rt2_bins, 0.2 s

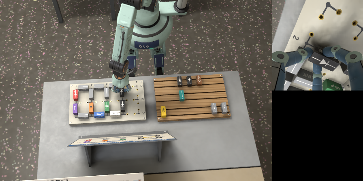R 353 -162 837, -1 1 -100, 100 0 -1, 22, tips 0 -19 145, 17 10 145, -17 9 146. Base. Camera 1230 -128 2478, -46 2 -89, 7 100 -1

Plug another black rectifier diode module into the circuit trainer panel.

0 129 129 120 128 128 128 241 128 130 127 126 127 127 130 128 126 128 128 128
